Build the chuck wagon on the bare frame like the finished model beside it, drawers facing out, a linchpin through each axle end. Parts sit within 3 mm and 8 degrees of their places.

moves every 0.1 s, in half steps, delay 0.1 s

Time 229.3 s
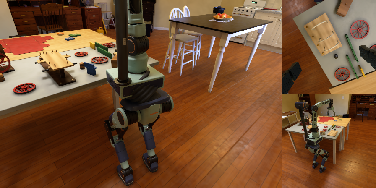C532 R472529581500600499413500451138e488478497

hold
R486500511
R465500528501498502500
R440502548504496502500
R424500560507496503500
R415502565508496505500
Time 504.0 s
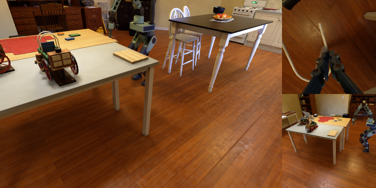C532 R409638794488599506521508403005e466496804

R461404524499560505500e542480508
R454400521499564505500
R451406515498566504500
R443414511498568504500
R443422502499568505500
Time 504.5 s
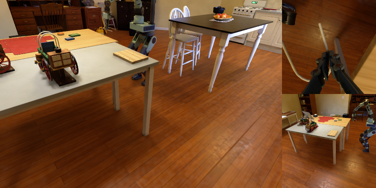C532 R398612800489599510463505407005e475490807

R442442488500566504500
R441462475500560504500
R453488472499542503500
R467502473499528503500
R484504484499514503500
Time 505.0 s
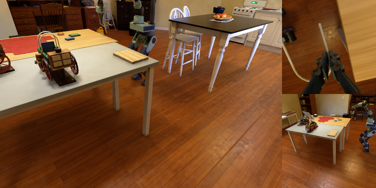C532 R385599797492599514421503439005e470497799

R494502494
hold
hold
hold
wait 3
R499498498
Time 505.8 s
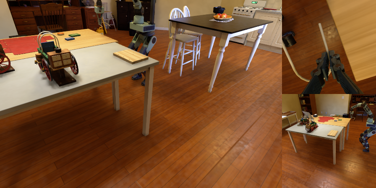C532 R382599794492599515416501446005e468499797

hold
R500500500
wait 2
B501502500
B501505500
B501508500
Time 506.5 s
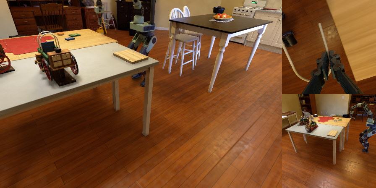C532 R381599794492599515416501446005e468499796

B502510500
B502513499
B502515499
B502517499
B503520500
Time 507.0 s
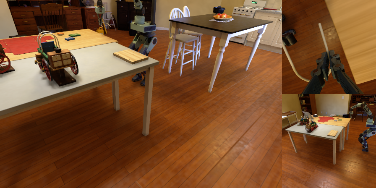C532 R385599789492599515416501446005e472500791

B503522499
B504524499
B504526499
B504528499
B504529499
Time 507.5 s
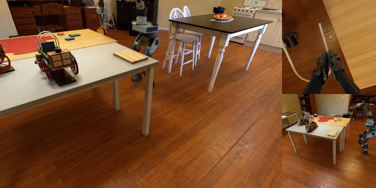C532 R391599778492599515415501447005e478499781

B505531499
B505532499
B505534499
B505535499
B505536499
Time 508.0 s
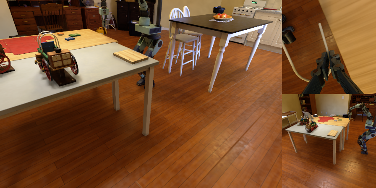C532 R399599765492599515415501447005e487500766

B506537499
B506538498
B506538498
B506540499
B506540499
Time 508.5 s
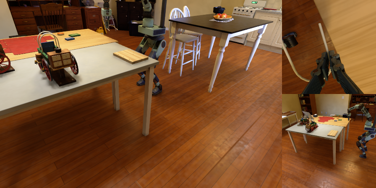C532 R410599747493599515415501448005e497500748

B506539499
B506540498
B506540498
B505539499
B505539499
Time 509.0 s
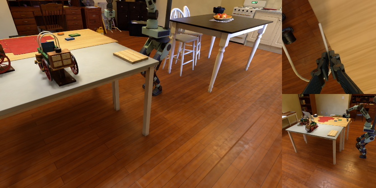C532 R421599730493599515415501448005e509500729

B506538499
B506537498
B505535498
B505535499
B505534499
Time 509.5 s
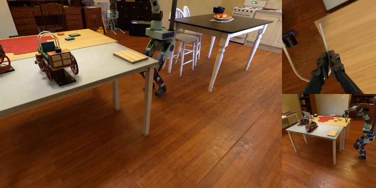C532 R432599711493599515414501448005e519500712

B505532499
B505530499
B504529499
B504527499
B504525499
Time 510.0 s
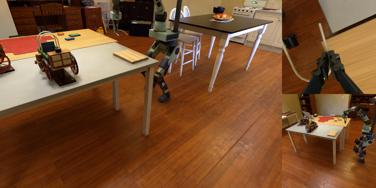C532 R441599696493599515414501449005e528500696

B504523499
B503521499
B502519500
B502517500
B502514499
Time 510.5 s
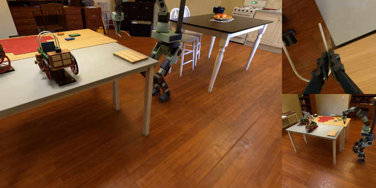C532 R447599686493599515414501449005e534500686

B502511499
B502509500
B501507500
B500505500
hold
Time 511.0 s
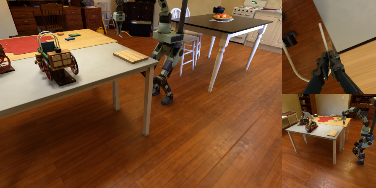C532 R450599681493599515414501449005e537500680

B500501499
B500503498
B500506497
B500509496
B500511495
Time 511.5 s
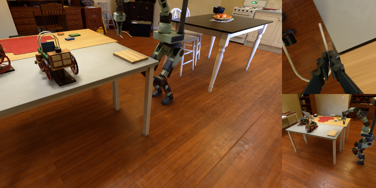C532 R451599680493599515414501450005e538500679

B500514494
B500517492
B500519491
B500520490
B500522489
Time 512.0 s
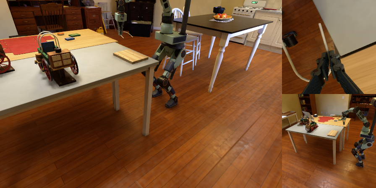C532 R455599677493599515412501452005e541499674

B500525488
B500527487
B500529486
B500530485
B500533484
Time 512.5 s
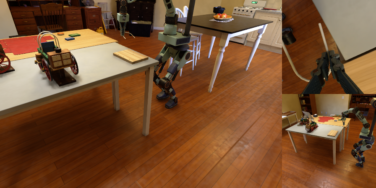C532 R460599672494599515410501456005e547499665

B500534484
B500535483
B500535483
B500537482
B501538482
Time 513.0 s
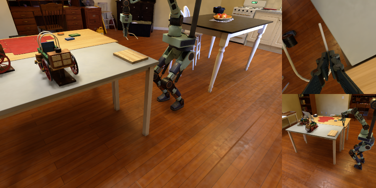C532 R468599664495599516408501462005e554499652

B501539481
B500539481
B500539481
B500539481
B500539481
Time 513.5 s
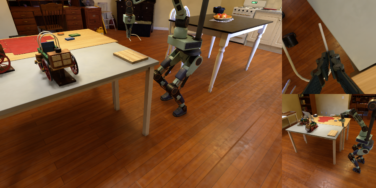C532 R476599655496599516405501469005e561500636

B500540481
B500540481
B500538482
B500538481
B501537482
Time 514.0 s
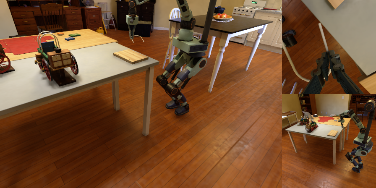C532 R483599645497599516403501476005e567500620

B501536482
B500536483
B500534484
B500532485
B500531485
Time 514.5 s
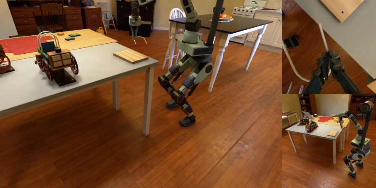C532 R489599635498599517402501482005e571500605

B500529486
B500527486
B500525487
B500523489
B500521490
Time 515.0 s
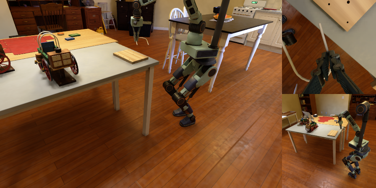C532 R494599628499599517401501487005e573499593

B500519491
B500517492
B500514493
B500511494
B500509496
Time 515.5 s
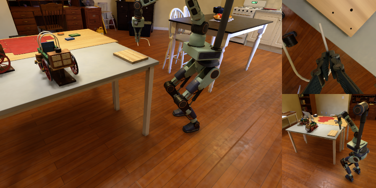C532 R496599623500599517400501491005e575499585

B500506497
B500504498
hold
B500502499
B500505497
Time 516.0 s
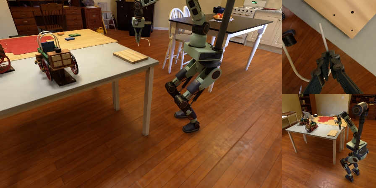C532 R497599621500599517400501492005e575500583

B501508494
B501511492
B502514490
B502518488
B503520486
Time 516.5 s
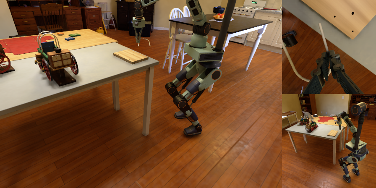C532 R498599620500599516400501494005e575500580

B503523484
B504525482
B504527480
B504529479
B504531477
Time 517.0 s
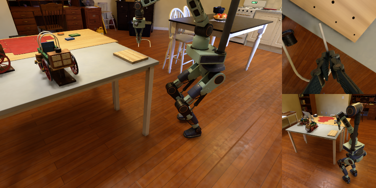C532 R499599615501599516400501501005e573499570

B505533476
B505535475
B505536475
B505538473
B506539472
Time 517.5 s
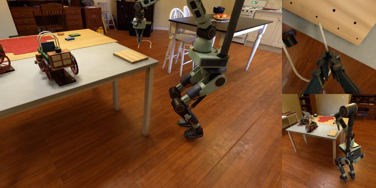C532 R500599609503599516400501510005e570499557

B506539472
B506538473
B506538473
B506538473
B505538472
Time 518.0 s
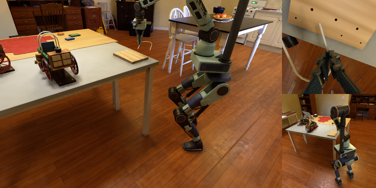C532 R501599601505599516402501520005e565499543

B505537473
B505537473
B505536475
B505534476
B505532477
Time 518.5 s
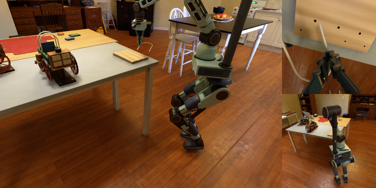C532 R501599594506599515405501530005e559499529

B504530479
B504527480
B504526481
B503523483
B502520486
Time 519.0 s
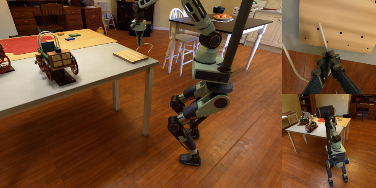C532 R501599589507599515407501537005e553499519

B502517488
B502515490
B502512492
B501508494
B501505496
